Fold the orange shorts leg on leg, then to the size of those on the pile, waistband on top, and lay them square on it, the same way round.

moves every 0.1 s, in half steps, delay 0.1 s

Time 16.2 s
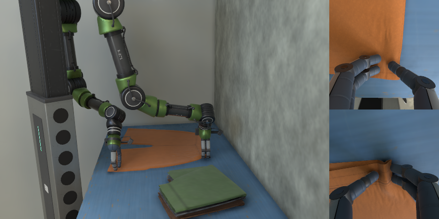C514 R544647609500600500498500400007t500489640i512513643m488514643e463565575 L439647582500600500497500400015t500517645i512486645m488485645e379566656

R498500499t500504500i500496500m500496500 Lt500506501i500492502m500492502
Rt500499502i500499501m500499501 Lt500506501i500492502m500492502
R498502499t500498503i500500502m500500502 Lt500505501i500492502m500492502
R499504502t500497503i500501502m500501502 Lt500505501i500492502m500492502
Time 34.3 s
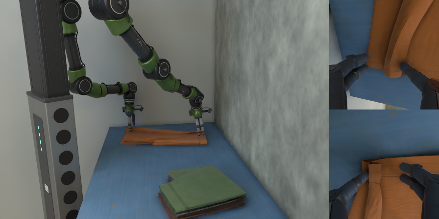C514 R547642686514599493498493400059t500461645i512537646m488537646e488542617 L444642721501598521497521402058t500538645i512463647m488463647e385566666

R497494498 L498496499
R497488498 L498490499
R496482499 L500480497
R496474499 L501470496
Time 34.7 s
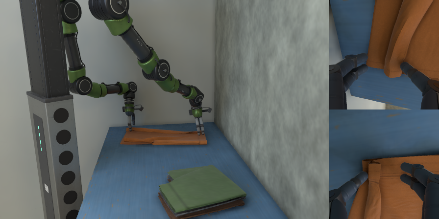C514 R547641686514599493498493400059t500461645i512538646m488537646e487543616 L444641721501598521497521402059t500539645i512462647m488463647e384566665

R496468499 L502464497
R496464499 L502460497
R494464501 L502460497
R494462501 L502460494
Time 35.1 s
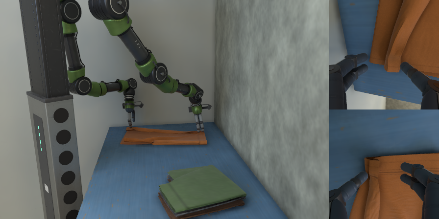C514 R547636686514599493498494400060t500461645i512538646m488537646e484547613 L444635721501598521497521402059t500539645i512462647m488463647e384566665

R494464501 L502460494
R494462501 L501458496
R496468499 L502462497
R496472499 L502468497
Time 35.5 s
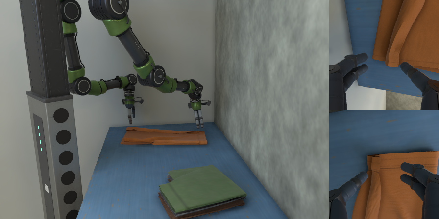C514 R546630687514599493498493400060t500461645i512538646m488537646e482549611 L445628720501598521497521402059t500539645i512462647m488463647e383566664

R496480499 L501478498m500499500
hold
hold
R500498497
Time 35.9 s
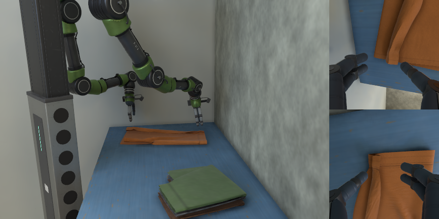C514 R546628687514599493498493400060t500461645i512538646m488537646e481550611 L445625720501598521497521402059t500539645i512462647m488462647e384566664

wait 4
R500498497 L500498497
hold
hold
R493500500t500505500i500495500m500495500 L501500496502500501500t500495500i500505500m500505500
R482502501502500501500 L502502494502502501500
R465504503506498502500t500505500 L504504491504504501500t500495500i500505500m500505500
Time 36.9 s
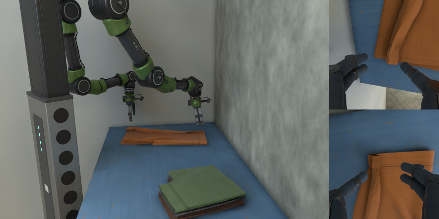C514 R546628687514599493498493400056t500463646i512536646m488536646e481550610 L445625720501598521497521402056t500537645i512464647m488464647e384566664

R450506507510496503500t500504500i500495500m500496500 L507508488506506502500t500495500i500505500m500505500
R433506512513496502500t500507499i500495500m500495500 L512510484506506502500t500495500i500505500m500506500
R422510513515496504500t500502500i500497500m500498500 L515512481509508502500t500497499i500503499m500503499
R412512516516494505500t500507498i500495499m500495499 L516516479509508502500t500488497i500509498m500510498
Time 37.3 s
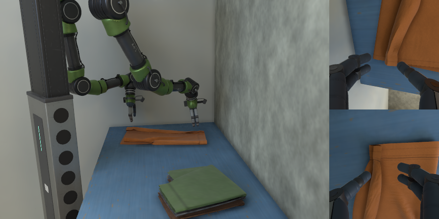C514 R537629688513599499500499400044t500469645i512531646m488530646e474555606 L447627718500597524494524403044t500531645i512470647m488470647e383566663

R405514519518494506500t500499500i500501500m500501500 L517518478510510503500t500496499i500503499m500504499
R403516519520494507500i500501500m500501500 L519520479510510503500t500491498i500507499m500508499
R401518520521494506500 L519522479512510501500t500505502i500498501m500497501
R405518519519494505500t500498501 L519522479512510501500
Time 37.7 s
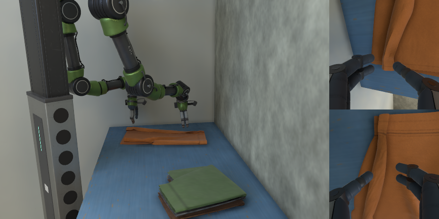C514 R521632692509599509503509400043t500470645i512530646m488530646e466559600 L450630715500595530488530405030t500523644i512476645m488477646e383566662

R408518518519494505500 L517522481510510503500t500506502
R419518517516494505500 L516522482509508502500i500498501
R431520515514496505500 L514522485507508500500
R446520514510498503500 L511520488504506501500
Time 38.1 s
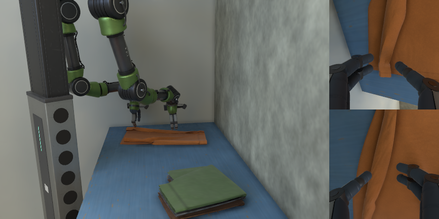C514 R506635695506598520506520402045t500468646i512530646m488530646e460562595 L453634712501593536483535408039t500529646i512473647m488473647e383566662

R462518511508498503500 L508520493504504501500
R477518507 L507520498
R489518504 L503520500
R495520504 L503520502
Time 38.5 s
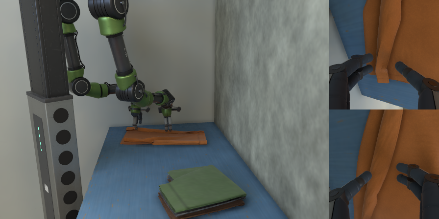C514 R500639698504597524507523403045t500468646i512530646m488530646e459562595 L455638711501593538480537409040t500529646i512472647m488472647e384566662

R499520504 L500520503
R502518504 L501518506
R502514507 L501514506
R503508510 L501508508
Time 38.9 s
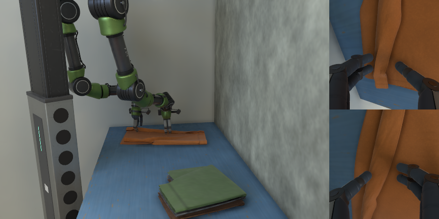C514 R500642698504597524507524403045t500468646i512530646m488530646e460561597 L455641712501593538480537409040t500529646i512472647m488472647e386566663

R505502514 L503502512
R505498519 L504500518
R504498521 L506498522
R504496521 L506496525
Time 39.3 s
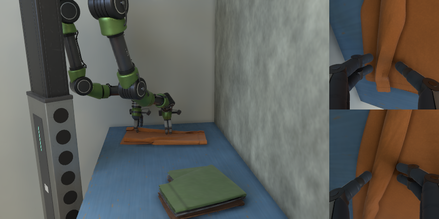C514 R501643701504597524507524403045t500468646i512530646m488530646e461560601 L456642715501593538480537409040t500529646i512472647m488472647e387566665

R504492521 L506492522
R505488519 L505490519
R504486518 L504486518
R505484519 L504484518
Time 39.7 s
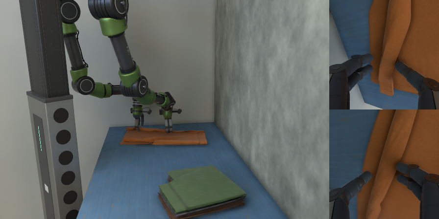C514 R502642705504597524507524403045t500468646i512530646m488530646e463558604 L457641719501593538480537409040t500529646i512472647m488472647e390565666

R505484519 L505484519
R507486523 L505486519
R508488529 L504488521
R509490532 L504490521
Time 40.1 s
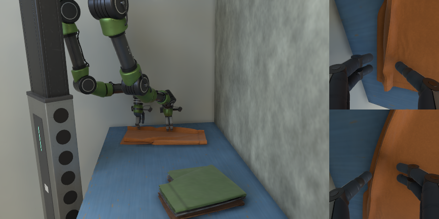C514 R503640709504597524507524403045t500468646i512530646m488530646e465556608 L458639722501593538480537409040t500529646i512472647m488472647e391565668

R509492534 L506492522
R507494533 L506494525
R507496533 L508498526
R509500532 L508500529
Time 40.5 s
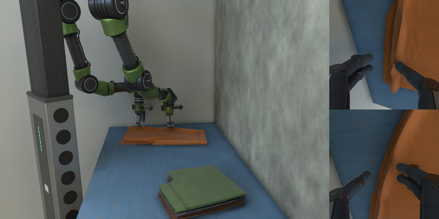C514 R505639715504597524507524403045t500468646i512530646m488530646e468552615 L459638726501593538480537409040t500529646i512472647m488472647e394564671

R508502529 L508502529
R507502523 L506504525
R503500515 L505500519
R501492506 L504494508
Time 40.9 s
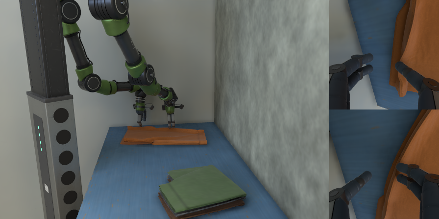C514 R506640720504597524507523403045t500468646i512530646m488530646e471547622 L460639731501593538480537409040t500529646i512472647m488472647e397563674

R498482499 L500486500
R498470493 L499474492
R498460489 L498466489
R500454487 L500460487
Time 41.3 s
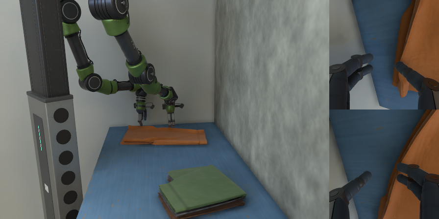C514 R506637721504597524507524403045t500468646i512530646m488530646e469549620 L460636732501593538480537409040t500529646i512472647m488472647e396563673

R499454484 L500460487
R498462489 L498466489
R499470492 L499474492
R499482494 L498484496
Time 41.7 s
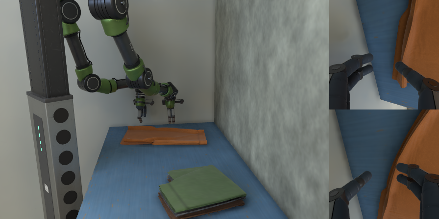C514 R506630719504597524507524403045t500468646i512530646m488530646e467553615 L460630730501593538480537409040t500529646i512472647m488472647e395564672

hold
hold
hold
L500498497
B500503494
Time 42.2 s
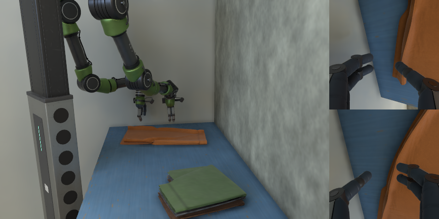C514 R506628718504597524507524403045t500468646i512530646m488530646e467553614 L460629730501593538480537409040t500529646i512472647m488472647e395564672

B500507483
B501513470
B501518458
B501522448
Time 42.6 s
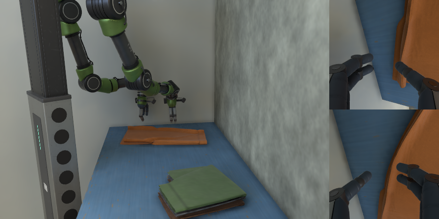C514 R511628714506597524501524403045t500468646i512530646m488530646e465553612 L466628728503592538475537411040t500529646i512472647m488472647e398564676

B502526440
B503529432
R498498499 B503531426
B502532423
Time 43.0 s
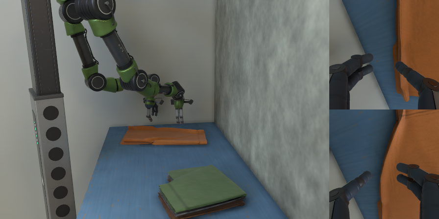C514 R524628701510597522482524404045t500468646i512530646m488530646e460553609 L482629723510593536459537417040t500529646i512472647m488472647e406564684

B503533422
B503533423
B503532426
B502529431
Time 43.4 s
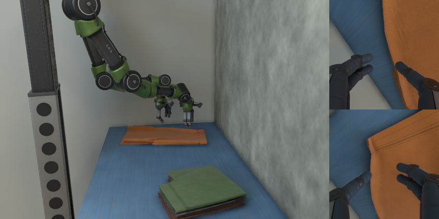C514 R536628681515597519461524411045t500468646i512530646m488530646e452553606 L501629712518593533441537429040t500529646i512472647m488472647e417564692

B502526437
B502523446
B501519456
B501514467
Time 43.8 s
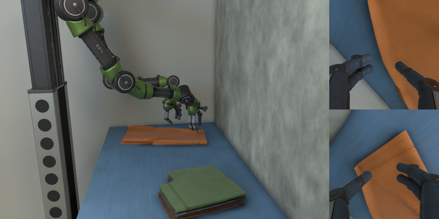C514 R542628664518597516446524419045t500468646i512530646m488530646e447553605 L513629701524593529429537440040t500529646i512472647m488472647e426564695

B500509479
hold
hold
hold
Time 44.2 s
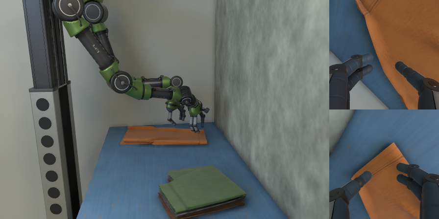C514 R543628659519597515442524422045t500468646i512530646m488530646e445553605 L516629698525593528426537444040t500529646i512472647m488472647e428564696

hold
hold
hold
R498498500500498500500 L502498500498498500500t500501500i500499500m500499500
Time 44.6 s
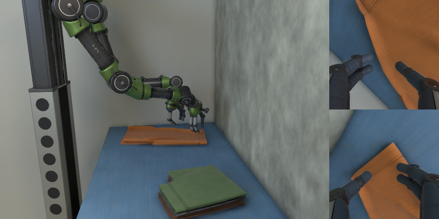C514 R543628659519597515442524422045t500468646i512530646m488530646e445553605 L516629697525593528426537444040t500529646i512472647m488472647e428564696

R498498498500496500500t500504499i500498500m500498500 L504498498498494500500
R500498496498494500500t500502500 L510498497496492500500
R500498496498492500500t500505499i500497500m500497500 L516496495494488502500m500499500
R502496496496490502500t500499500i500499500m500500501 L522496495490484503500
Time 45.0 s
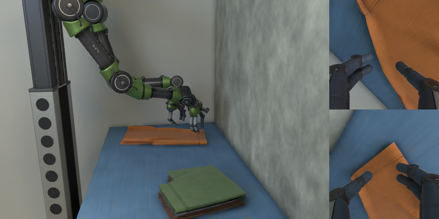C514 R543628659518597515444523421041t500471645i512529646m488529646e446552605 L517629697524593527428536441041t500530646i512471647m488472647e430563696

R502496498496488502500t500499500 L524496495488482503500
R502496498496484502500i500501500m500501500 L528496494488478503500
R502496496496484502500 L530496494488478503500
R502496494496482502500 L534496492486476503500
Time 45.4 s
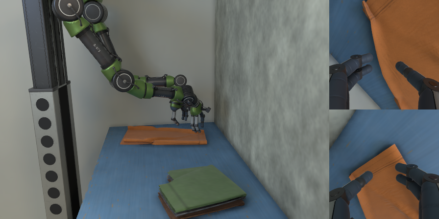C514 R544628659516598514450521416041t500470645i512528646m488529647e449551606 L521628696520595524434531431042t500530646i512471647m488471647e437561697

R502496494496484502500 L532496492486476503500
R502496496496482502500 L534496492486476505500
R502498496496484502500 L532496494486476505500
R502496496496482502500 L532496494486476503500
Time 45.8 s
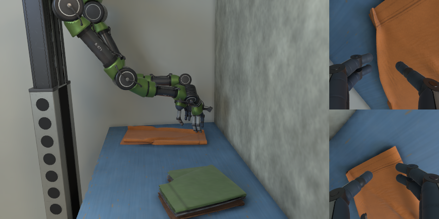C514 R544628658513598513458518411042t500470645i512529646m488529646e453548606 L527628695514597519444524421042t500530646i512471647m488471647e444558698

R502496496496484502500 L532496494486476503500
R502496496496482502500 L532496492486476503500
R502494496496484502500 L532496494486476503500
R502496496494482504500 L532496494486474503500
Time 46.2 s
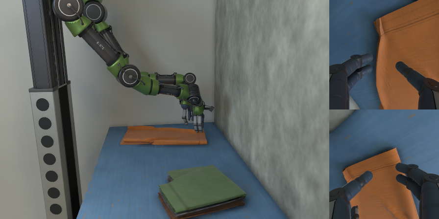C514 R545628657511599512467515407042t500470645i512529646m488529646e457545607 L533628694510599512456516412042t500530646i512471647m488471647e450555699

R502496496494482502500 L532496494486474503500
R502496496494482502500 L534494492486476503500
R502496494496484502500 L532496492486476503500
R502496494496484502500 L532496494486476503500
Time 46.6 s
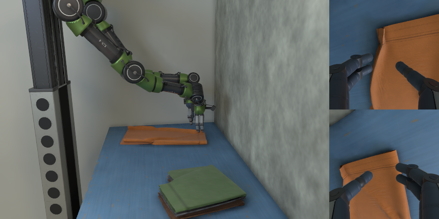C514 R546628657508599510477512403042t500470645i512529646m488529646e462541608 L539628693507600506469507405042t500530646i512471647m488471647e456552701

R502494494496484502500 L532496494486476503500
R500496496496484502500 L530496494488476503500
R500494496496484502500 L528496494488478503500
R498496496496486502500 L524496495490480503500
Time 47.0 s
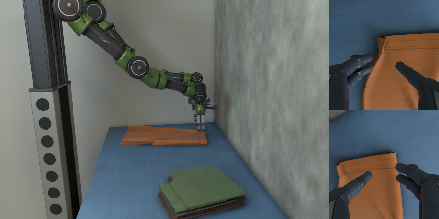C514 R547628656506599508486509401042t500470645i512529646m488529646e467535609 L544628692504600499483499402042t500530646i512471647m488471647e462547703

R498494496496488502500 L520496495490484503500
R496494496498492502500 L514496495492488502500
R494492494498494502500 L510496495494492500500
hold
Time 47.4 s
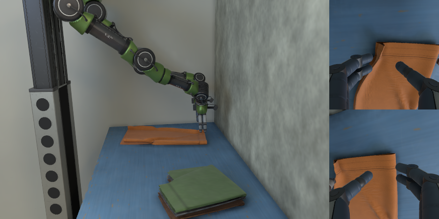C514 R547627656504600507492507401042t500470645i512529646m488529646e474526611 L548627691503600493492494401042t500530646i512471647m488471647e466544704

hold
L498498498500498500500
hold
hold
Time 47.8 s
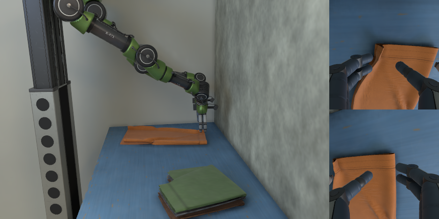C514 R547627656504600506493507400042t500470645i512529646m488529646e474525612 L549627691503600493493493400042t500530646i512471647m488471647e466544704

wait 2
L496496498
hold
R494494498 L494496496
L496496496
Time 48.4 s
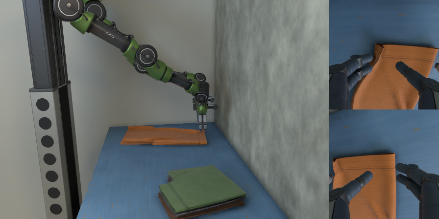C514 R547627656504600506493507400042t500470645i512529646m488529646e474525612 L549627691503600493494493400042t500530646i512471647m488471647e466544704

hold
hold
hold
hold
Re490518495
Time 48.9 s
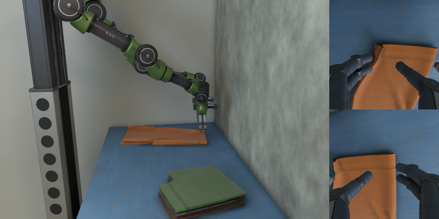C514 R547627656504600506493507400042t500470645i512529646m488529646e475525612 L549627691503600493494493400042t500530646i512471647m488471647e466544704

Re477538491
Re471550490
Re473550490
Re477548491 L496496498e500518500
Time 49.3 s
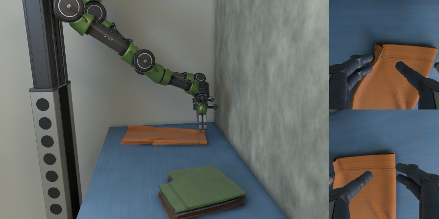C514 R547627656504600506493507400042t500470645i512529646m488529646e470533610 L549627691503600493494493400042t500530646i512471647m488471647e465546704

Re479548491 Le498524500
Re482550493 Le498528500
R496496498e484550493 Le498532500
Re486552495 Le496536500
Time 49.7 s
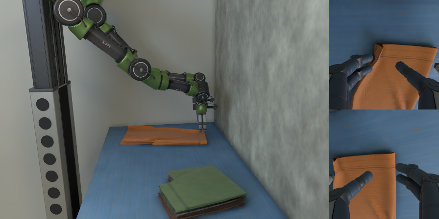C514 R547627656504600506493507400042t500470645i512529646m488529646e466542609 L549627691503600493494493400042t500530646i512471647m488471647e464552704

R496496498e488552495 Le496540500
Re490552495 Le498542500
Re490552497 Le500544500
Re492552496 L498496498e500544500
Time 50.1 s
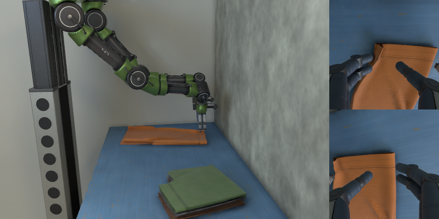C514 R547627656504600506493507400042t500470645i512529646m488529646e463552608 L548627691503600493494493400042t500530646i512471647m488471647e462560703

Re494552496 Le500546500
Re496552498 Le502546500
Re498552498 Le502546500
Re500548498 Le504544500
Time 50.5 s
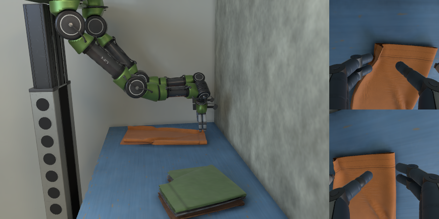C514 R547627656504600506493507400042t500470645i512529646m488529646e461562607 L549627691503600493494493400042t500530646i512471647m488471647e462568703

Re500546500 Le506544500
Re502544500 Le506542500
Re502542500 Le506540502
Re504540500 Le508536502
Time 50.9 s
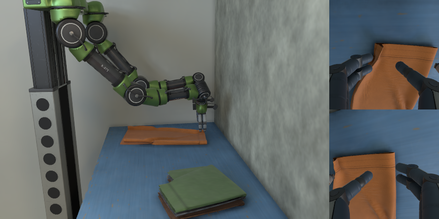C514 R547627656504600506493507400042t500470645i512529646m488529646e461570607 L549627691503600493494493400042t500530646i512471647m488471647e462576703

Re504536500 Le508534502
Re504532500 Le508532502
Re506530502 Le508528502
Re506526502 L498500500e508524502
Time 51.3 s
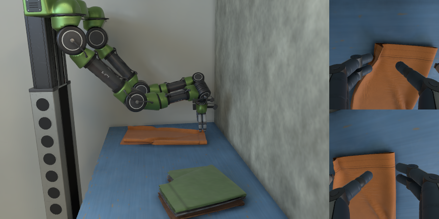C514 R547627656504600506493507400042t500470645i512529646m488529646e461577607 L548627691503600493494493400042t500530646i512471647m488471647e462582703

Re506522502 Le508520502
hold
R498500498e504512500 Le506512500
Re504510500 L498498498
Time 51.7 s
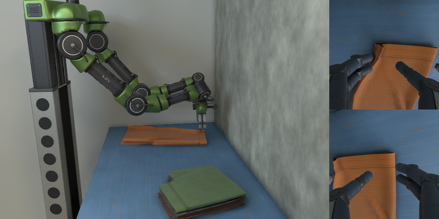C514 R547627656504600506493507400042t500470645i512529646m488529646e461580607 L549627691503600493494493400042t500530646i512471647m488471647e463586703

hold
hold
hold
R498506498 L498506498
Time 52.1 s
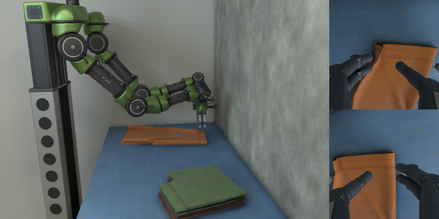C514 R547627656504600506493507400042t500470645i512529646m488529646e461581607 L549627691503600493494493400042t500530646i512471647m488471647e463587703

R498514498 L498514498
R498526498 L500526500500500502500
R498534498 L500534500
R500538496502498502500 L500538500
